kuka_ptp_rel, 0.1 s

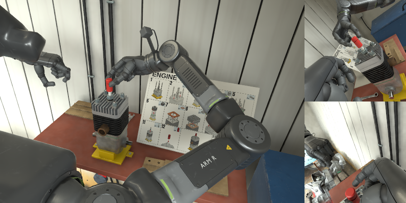R joints 98 39 -69 90 126 -61 27, 489 -17 304, -52 61 -60, 76 64 -1, 17, tips 15 24 124, 15 70 126, 6 43 70, -10 41 62, -22 40 56. L joints 117 66 -92 109 134 -50 -38, 468 163 262, 11 -36 -93, -29 88 -37, 17, tips 17 -24 106, 17 -69 108, 6 -44 74, -10 -40 66, -21 -39 59. Torso joints 187. Base. Camera -108 -326 633, 82 23 -52, 30 -95 5

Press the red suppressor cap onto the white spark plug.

R: PTP_REL {A1 2.34, A2 -0.65, A3 -1.70, A4 -0.68, A5 -0.11, A6 -1.01, A7 -1.96}
R: GRIP(17.5)
R: SET_middle({middle_x 0.0, middle_y -0.8, middle_z 2.0})
L: PTP_REL {A1 0.15, A2 0.02, A3 0.06, A4 0.02, A5 0.01, A6 -0.09, A7 0.10}
